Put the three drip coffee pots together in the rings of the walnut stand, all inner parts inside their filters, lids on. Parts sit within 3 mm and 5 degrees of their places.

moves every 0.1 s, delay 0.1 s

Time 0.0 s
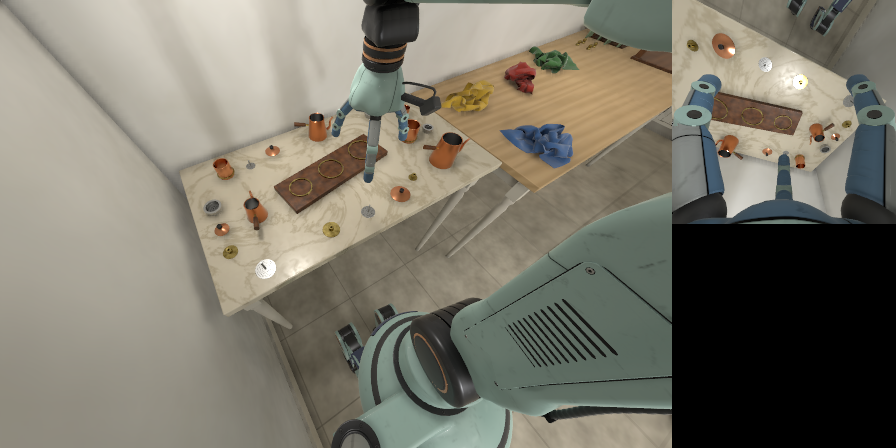C559 R513576338500600501410500457142t500418647i571541647m429541647e542502256

hold
R500497500
R500490501e500490500
R500481501e500480500
R499475502e500475499
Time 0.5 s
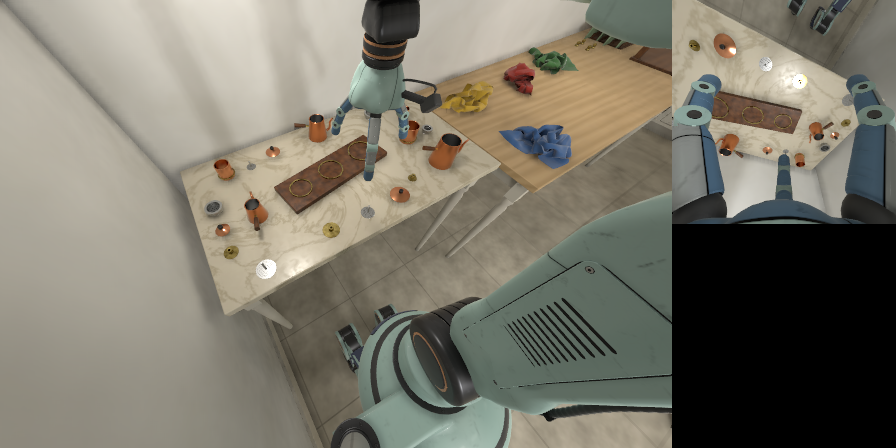C559 R513575339500600501410500457142t500418647i571541647m429541647e542503257

R499473502500500500500e501476499
R500475500e501476499
R500480499e500477500
R500486500e500478501
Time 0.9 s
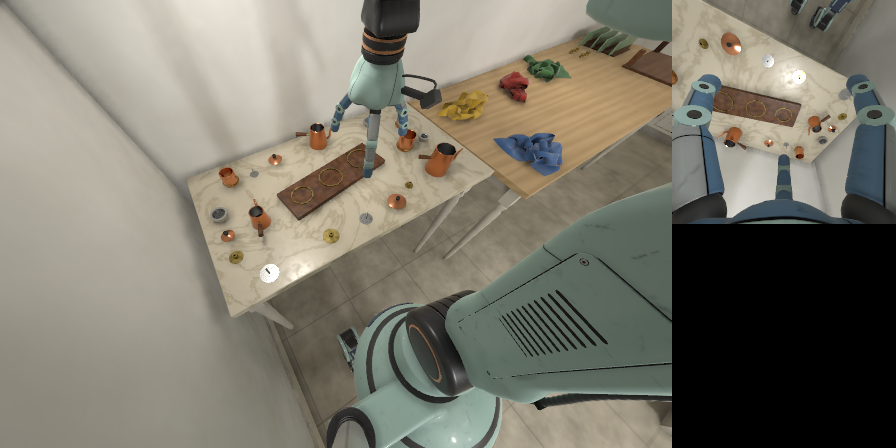C559 R513574339500600501410500457142t500418647i571541647m429541647e542503257

R500494500e500481501
R501500499
hold
hold
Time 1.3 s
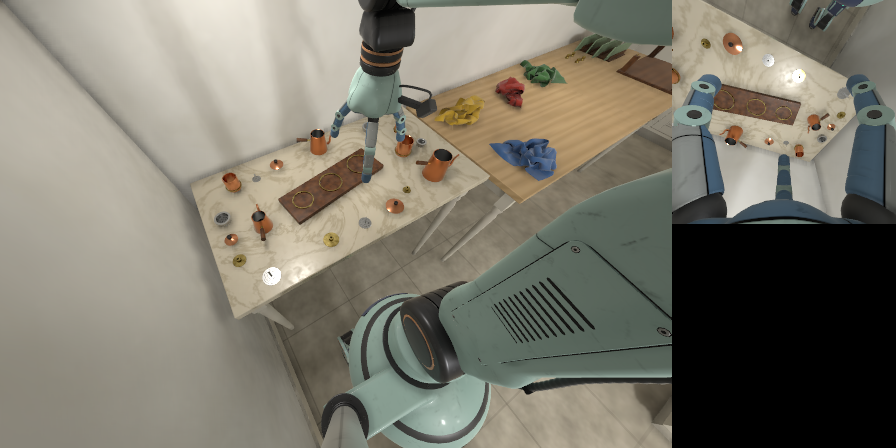C559 R513579339500600501410500457142t500418647i571541647m429541647e542501257

R501497498500500500500
hold
B501499500
B503496501
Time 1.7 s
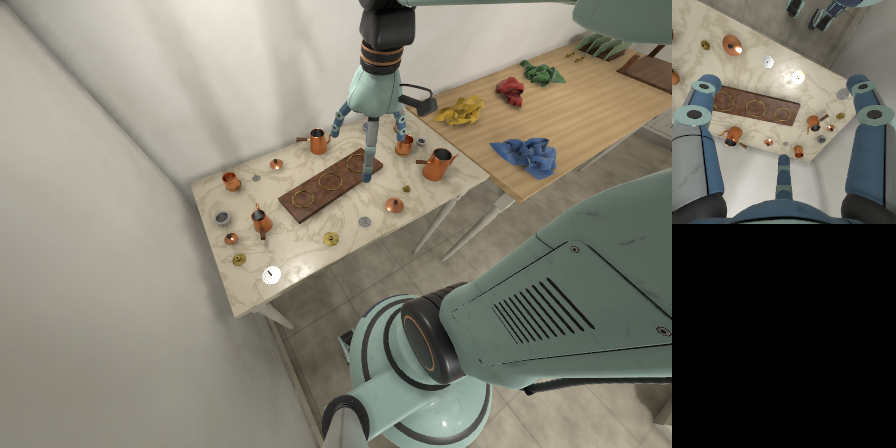C559 R513578339500600500410500457142t500418647i571541647m429541647e541501258

B505491502
B508487503
B511483503
B513479504
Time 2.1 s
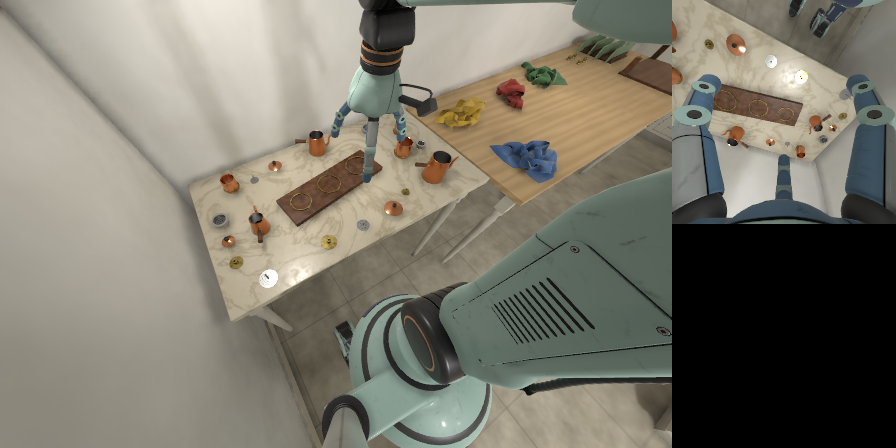C559 R513578340500600501410500457142t500418647i571541647m429541647e541501257

B516475505
B518472506
B519469506
B520467506
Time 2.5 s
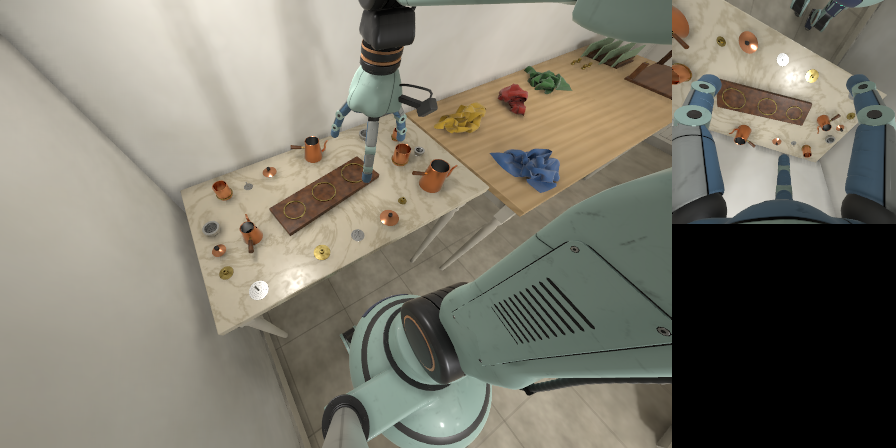C559 R513578339500600500410500457142t500418647i571541647m429541647e540501256

B522465507
B523464508
B524463508
B524463507
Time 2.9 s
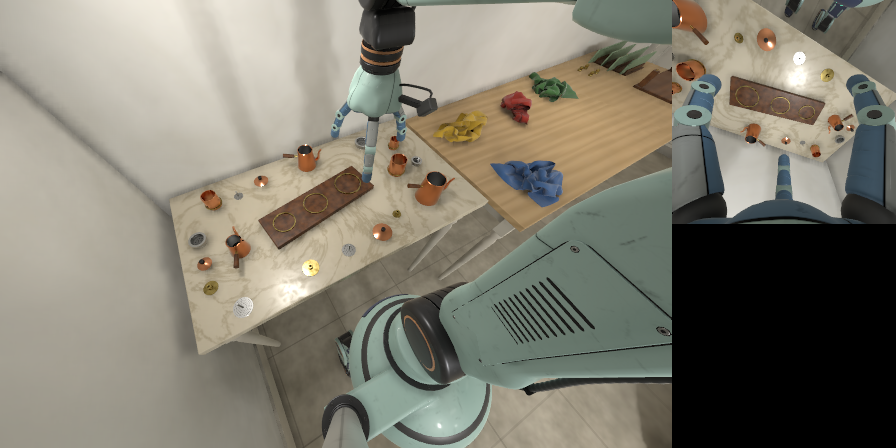C559 R513578339500600500410500457142t500418647i571541647m429541647e541501258

B522464507
B522464507
B522465507
B520468507
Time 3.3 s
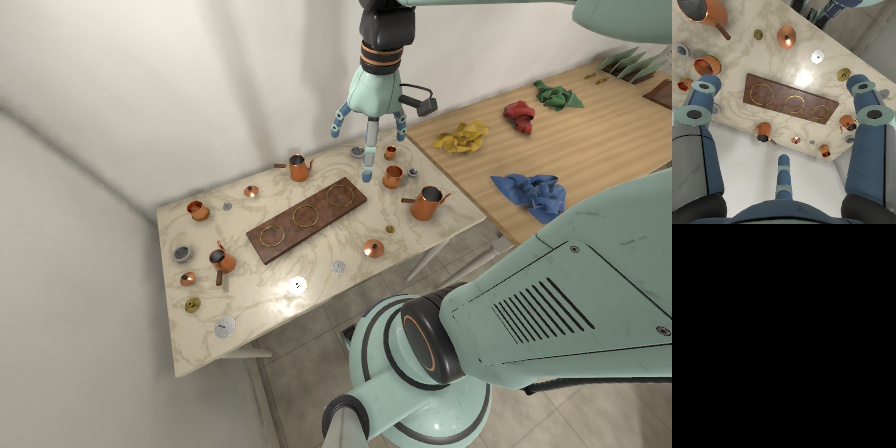C559 R513578339500600500410500457142t500418647i571541647m429541647e540501256

B518471506
B516474505
B514477505
B512481504
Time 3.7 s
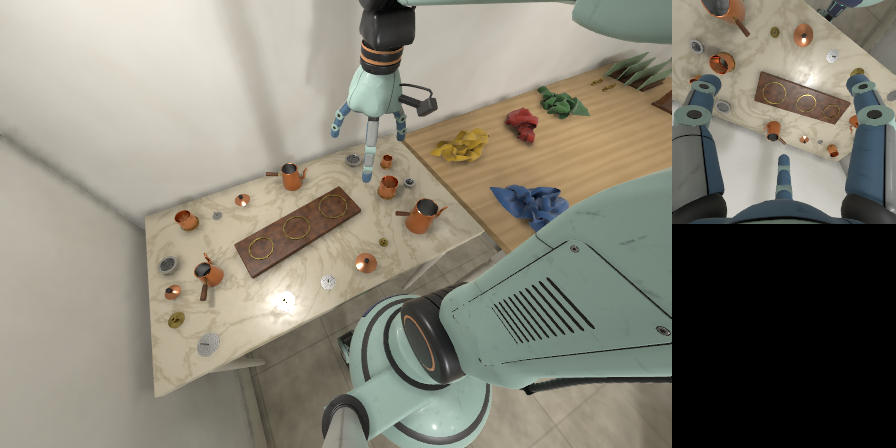C559 R513578339500600500410500457142t500418647i571541647m429541647e540501256

B510485503
B507489502
B504493501
hold
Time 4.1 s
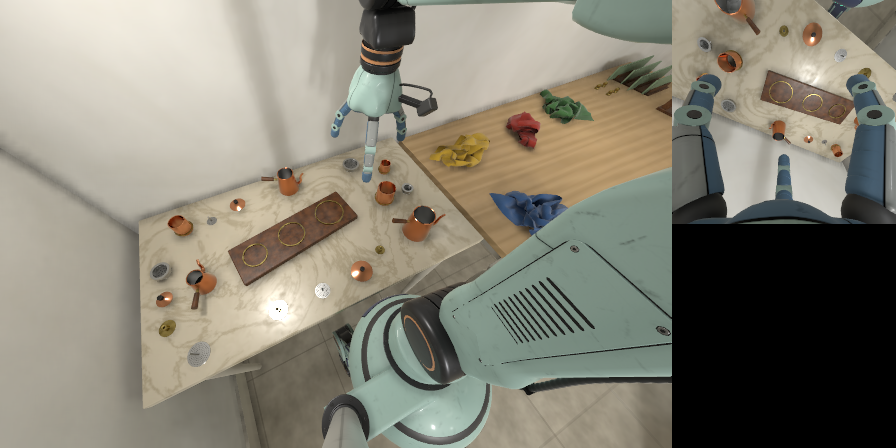C559 R513578339500600500410500457142t500418647i571541647m429541647e541501257

hold
hold
hold
hold
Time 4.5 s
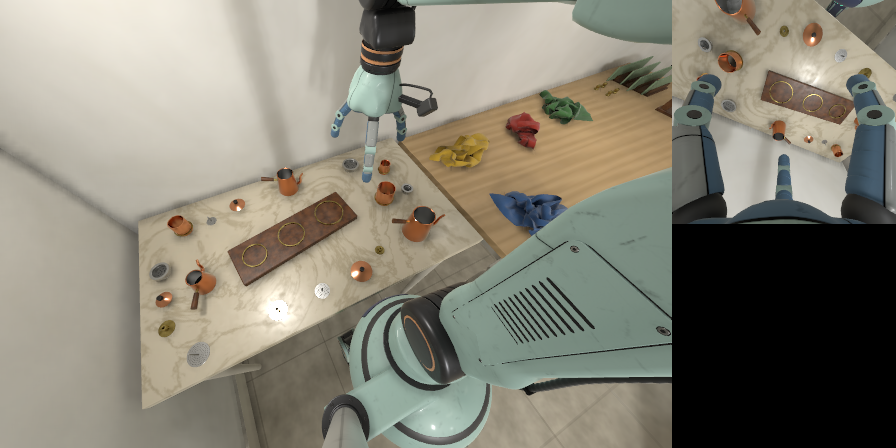C559 R513578339500600500410500457142t500418647i571541647m429541647e542501258

R510506501500506500500t500507500i494497500m506497500
R519513501500514500500t500512500i490494500m510494500
R525521502500523500500t500511500i490494500m510494500
R529527503500530500500t500509499i491495499m509495499
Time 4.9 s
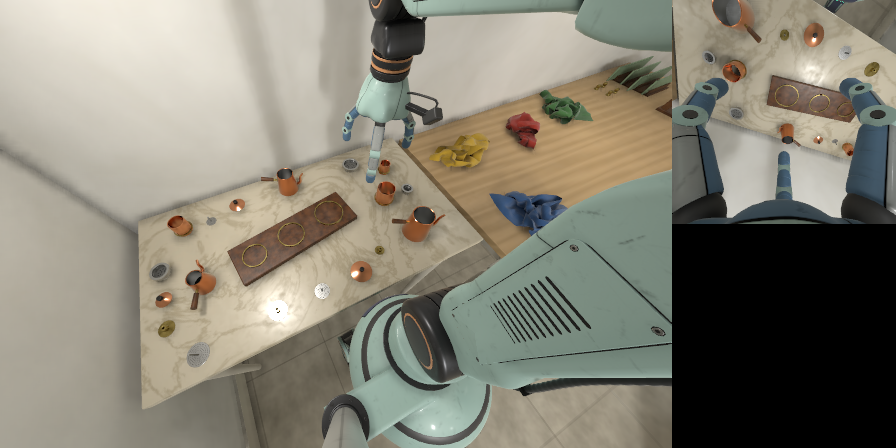C559 R519582340500600500404500471129t500428647i563536647m437536647e541501257

R530530504500533499500t500506500i491495500m509495500
R529531503500533499500t500505500i490495500m510495500
R529533503500533499500t500505500i490494500m510494500
R529533503500534499500t500507500i491494500m509494500
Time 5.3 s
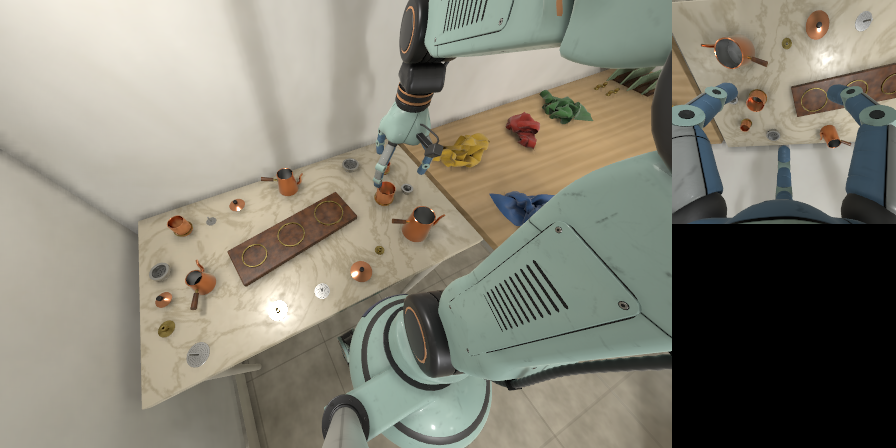C559 R530593341500600500401500513109t500435647i553531647m447531647e540501260

R528532502500533499500t500508500i496498500m504498500
R528532502500533499500t500508500i497498500m503498500
R528532503500533499500t500505500i499500500m501500500
R528531503501532499500t500504500i489493499m511493499
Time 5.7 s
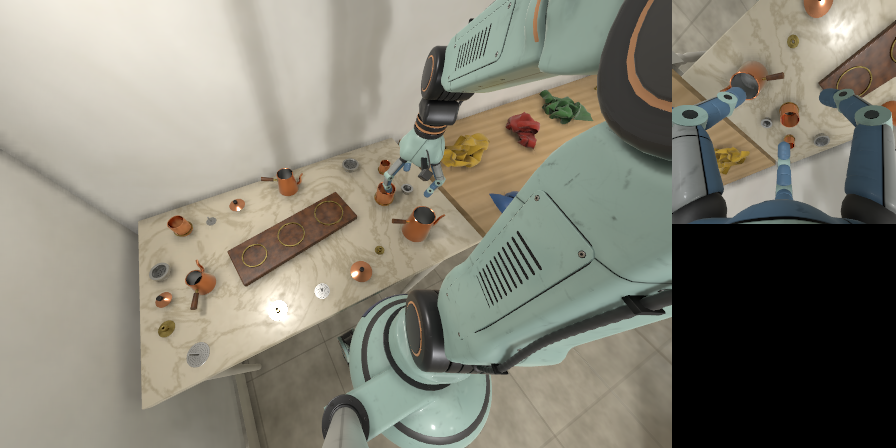C559 R544610343500600499424501566089t500446647i545526647m455526647e540502267

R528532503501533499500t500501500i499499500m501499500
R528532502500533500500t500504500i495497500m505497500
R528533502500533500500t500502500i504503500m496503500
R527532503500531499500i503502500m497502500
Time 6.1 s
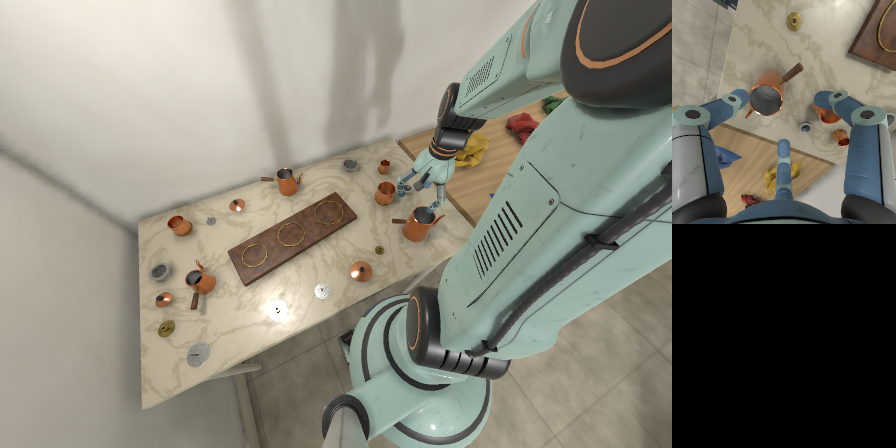C559 R557624344499600499466500594079t500449647i540523647m460523647e543504278

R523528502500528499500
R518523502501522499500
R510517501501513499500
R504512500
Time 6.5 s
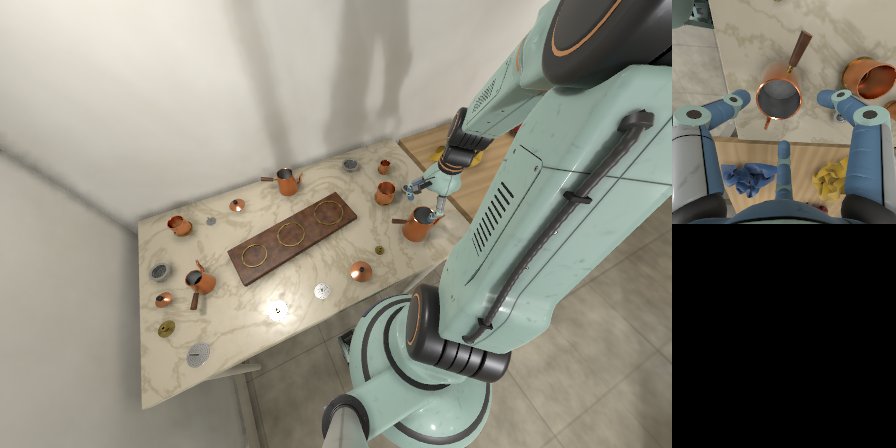C559 R566636345500600500504500600084t500450647i543525647m457525647e547508289

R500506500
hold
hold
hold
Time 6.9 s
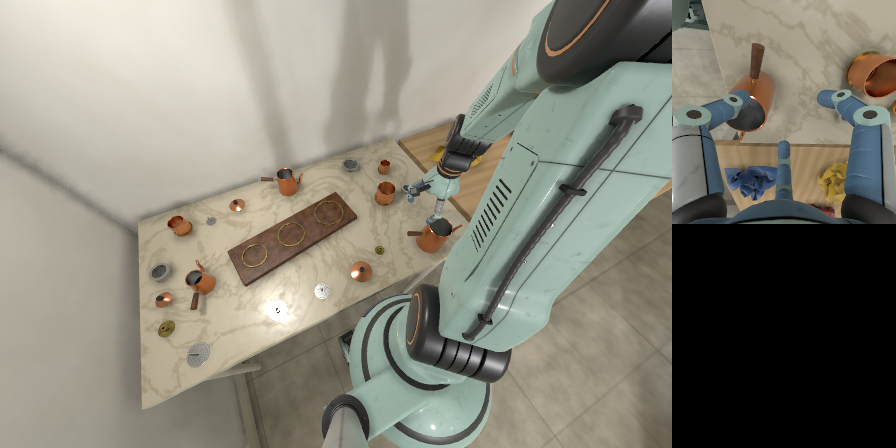C559 R566638345500600500505500600084t500450647i543525647m457525647e548509291

R507496492500499500500
R515492485500497500500
R518494481500496500500
R517499481499496500500
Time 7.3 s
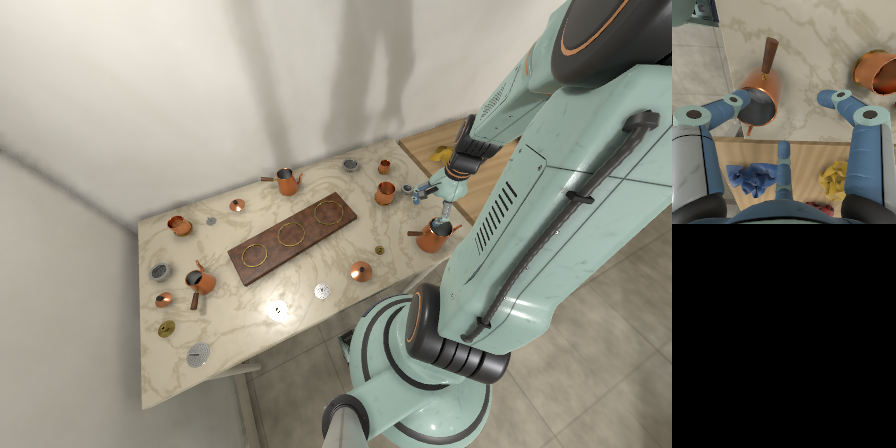C559 R571636341500600500502500600084t500450647i543525647m457525647e549508288

R511504489
R504508496
R500506500500500500500
hold
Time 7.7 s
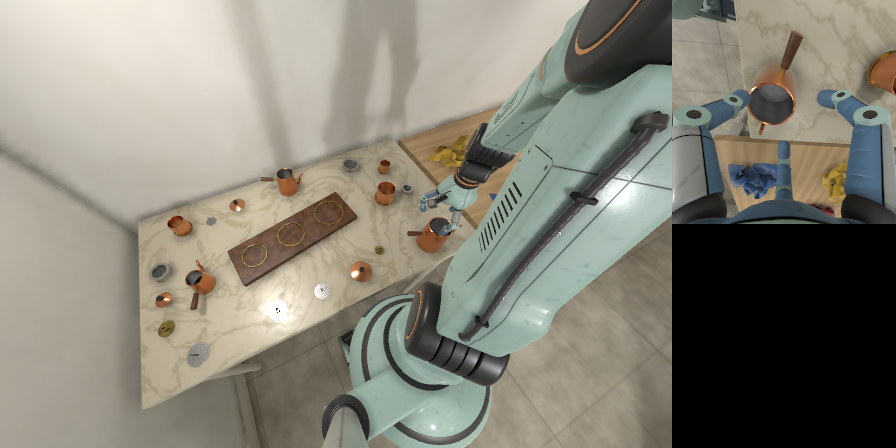C559 R574638336500600499500501600084t500450647i543525647m457525647e550507287

hold
R503497497
R506494495
R508494493500499500500
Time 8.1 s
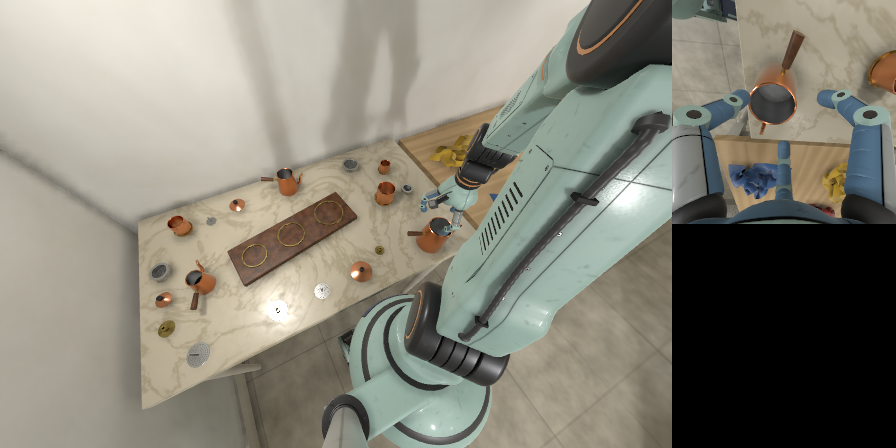C559 R575637336500600500500500600084t500450647i543525647m457525647e551507287

R508498492500498500500
R505504494
R502508498
R500506500
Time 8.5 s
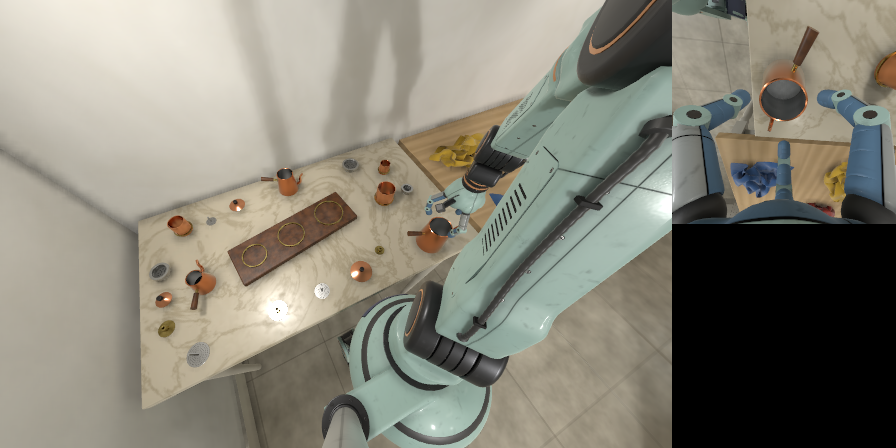C559 R578637333500600500498500600084t500450647i543525647m457525647e551507285

hold
R500500500
hold
R500502500
R500511500
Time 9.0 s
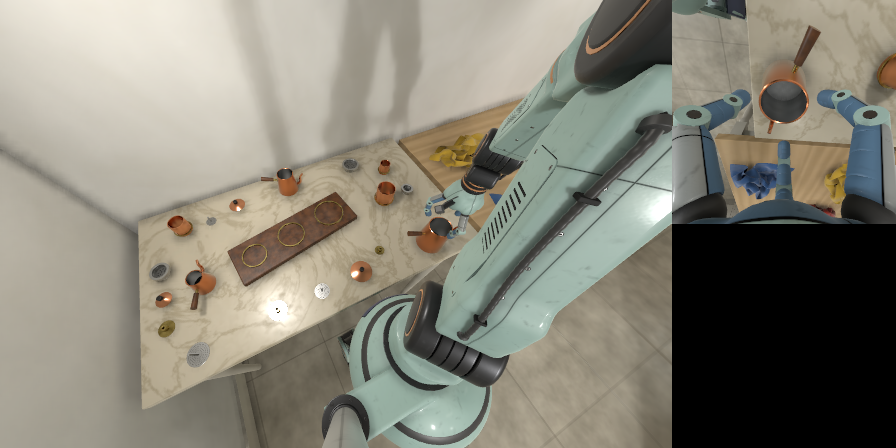C559 R578638333500600500498500600084t500450647i543525647m457525647e552507286

R500521500
R500523500
R500520500
R500511500
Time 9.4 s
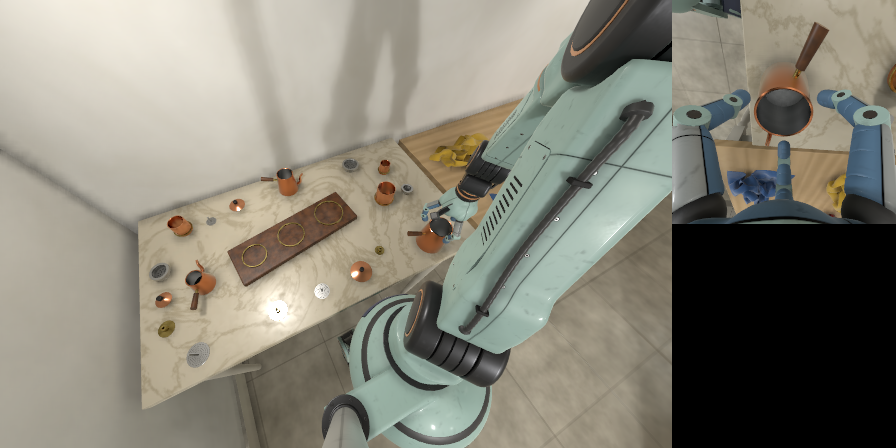C559 R578647333500600499498501600084t500450647i543525647m457525647e554510292

hold
R500500499
hold
Rt500505500i496497500m504497500
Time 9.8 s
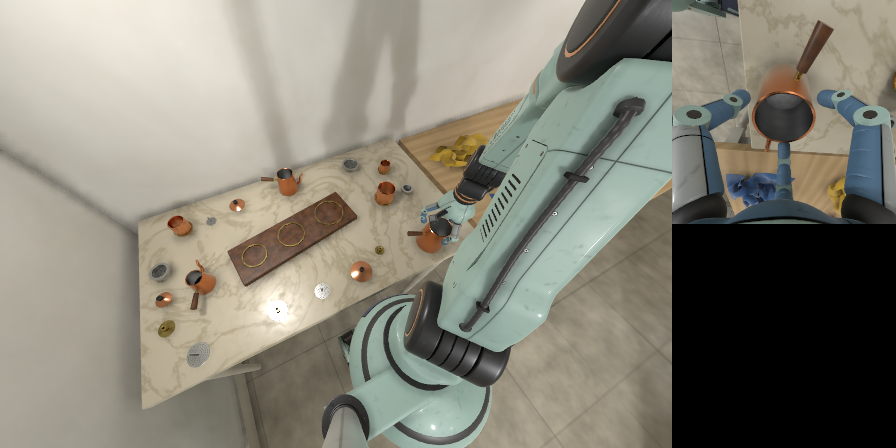C559 R578648333500600500498500600084t500450647i543525647m457525647e556511295

hold
Rt500505500i496498500m504498500
Rt500505500i496498500m505498500
Rt500505500i495498500m505498500
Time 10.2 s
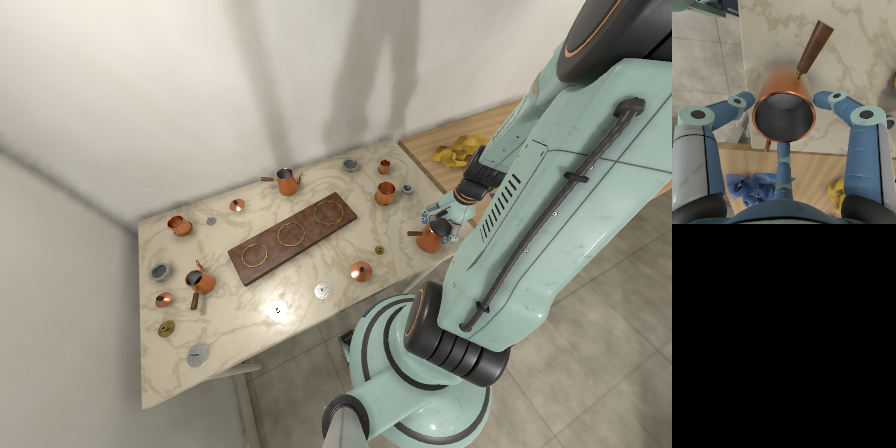C559 R578648333500600500498500600075t500454647i540523647m460523647e555511294

Rt500505500i496498500m504497500
Rt500501500i496497500m499500500
Rt500510498i488493497m513493497
Rt500521494i475485491m526485491
Rt500529490i466480484m536479484
R499498501500499500500
R492491503500496500500
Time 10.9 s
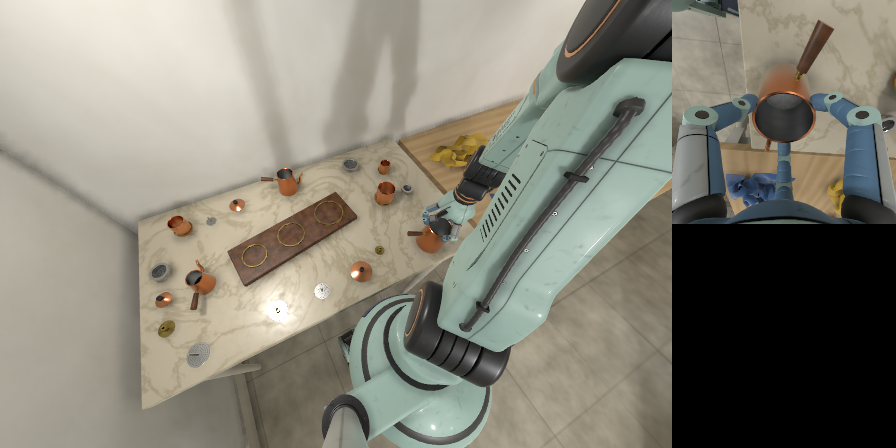C559 R578649333500600500498500600066t500459646i535520646m464521646e556511295

R483483505500490500500i466481485
R469483509500480500500
R456485513500472500500
R451488514500468501500
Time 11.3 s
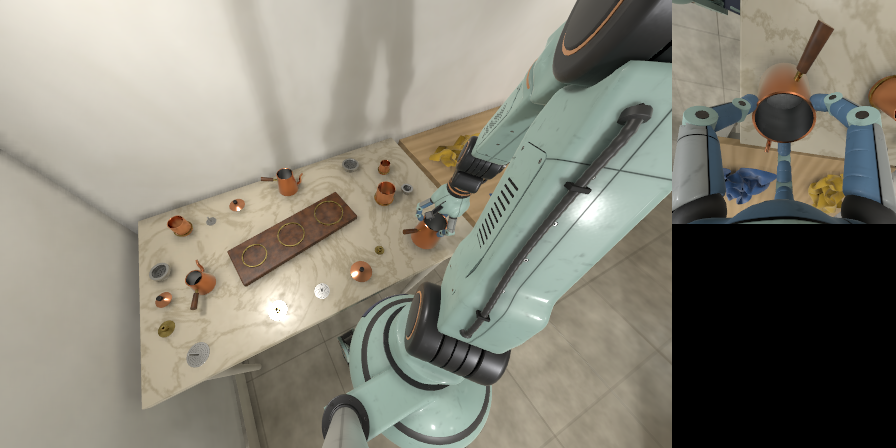C559 R570643335500600500481500598065t500460646i535520646m464521646e550508291

R450490515500466501500
R449492515500465501500
R449492516500466501500
R449493516500466501500
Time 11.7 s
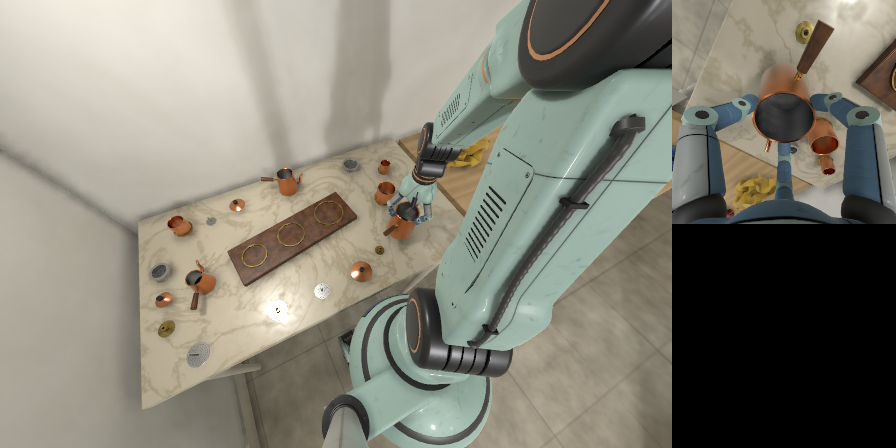C559 R548639341501600500436501577065t500460646i535520646m464521646e542507289

R449494516500466501500
R450495515500466501500
R448495516500465501500
R449495516500466502500
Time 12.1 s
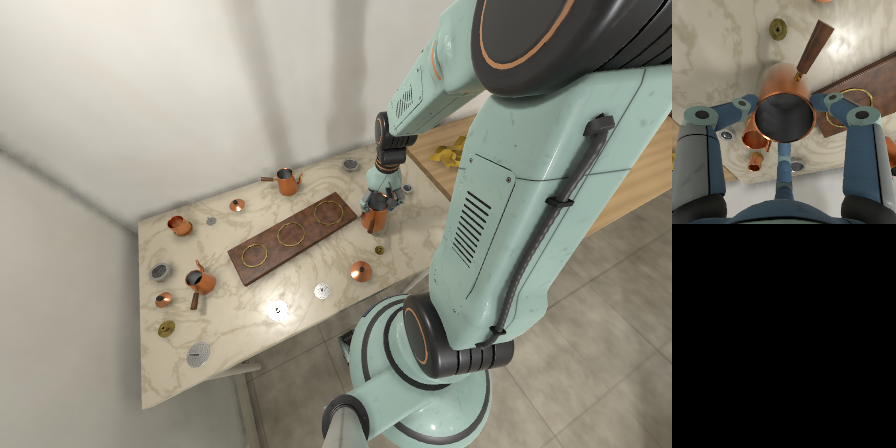C559 R526637348501600499406501535065t500460646i535520646m464521646e535509291

R449495515500467502500
R450496515500467501500
R452497515500468501500
R459497513500472501500
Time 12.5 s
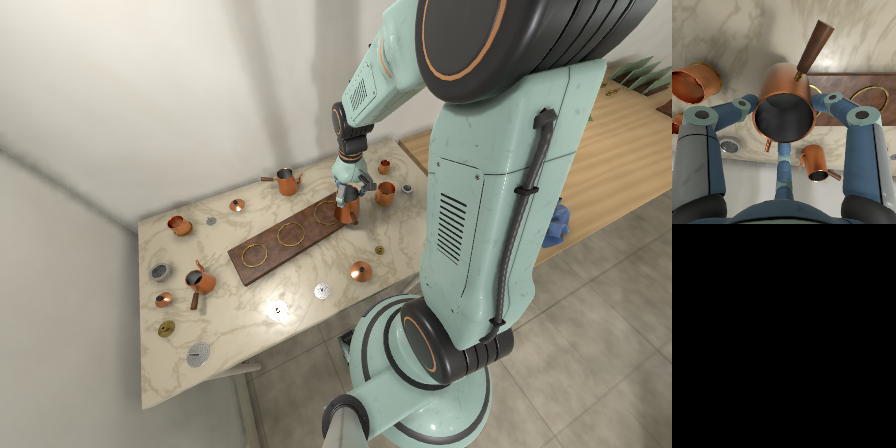C559 R503635354501600500401501484065t500460646i535520646m464521646e526512296

R469498510500479501500
R483502505500489501500
R495505501
R500504500i466482485
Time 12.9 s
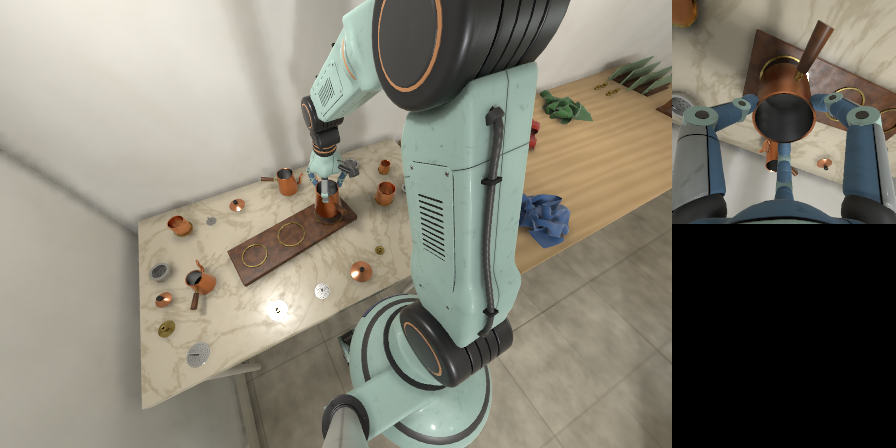C559 R489635358501600499411500453065t500460646i535520646m464521646e520516300

hold
hold
hold
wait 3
R502508499
